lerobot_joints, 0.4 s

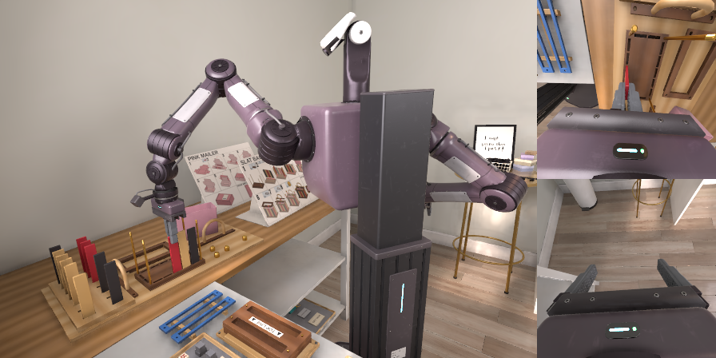R joints -49 31 12 126 25 -60 51, 322 -478 -6, 40 -55 -73, -81 -59 0, 110. L joints 130 15 101 126 50 18 65, 179 530 134, 0 0 -100, 88 48 0, 5. Torso joints 663. Base. Camera -721 499 542, 92 -28 -27, -31 -95 -6
{"right_j1.pos": -49.0, "right_j2.pos": 31.1, "right_j3.pos": 11.9, "right_j4.pos": 126.2, "right_j5.pos": 24.7, "right_j6.pos": -60.3, "right_j7.pos": 50.8, "right_grip.pos": 100, "left_j1.pos": 129.6, "left_j2.pos": 14.5, "left_j3.pos": 101.4, "left_j4.pos": 126.1, "left_j5.pos": 49.7, "left_j6.pos": 18.3, "left_j7.pos": 64.9, "left_grip.pos": 4, "t1.pos": 663.0, "forward.pos": 0.0, "left.pos": 0.0, "turn_left.pos": 0.0}

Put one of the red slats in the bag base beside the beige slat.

{"right_j1.pos": -49.0, "right_j2.pos": 31.1, "right_j3.pos": 12.0, "right_j4.pos": 126.3, "right_j5.pos": 24.6, "right_j6.pos": -60.3, "right_j7.pos": 50.8, "right_grip.pos": 100, "left_j1.pos": 129.4, "left_j2.pos": 14.6, "left_j3.pos": 101.5, "left_j4.pos": 126.2, "left_j5.pos": 49.6, "left_j6.pos": 18.1, "left_j7.pos": 64.9, "left_grip.pos": 18, "t1.pos": 662.8, "forward.pos": 0.1, "left.pos": 0.0, "turn_left.pos": 0.0}
